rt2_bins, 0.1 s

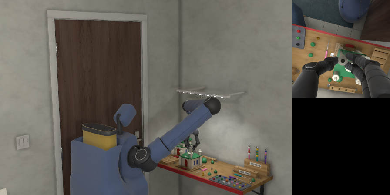R 691 -143 192, -1 4 -100, -12 99 4, 16, tips 0 -18 176, 15 21 178, -15 20 178. Base. Camera -1581 -1869 1049, 71 69 -16, 70 -72 -1

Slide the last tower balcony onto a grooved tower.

0 128 128 127 129 129 128 253 128 128 128 128 128 128 128 128 128 128 128 128
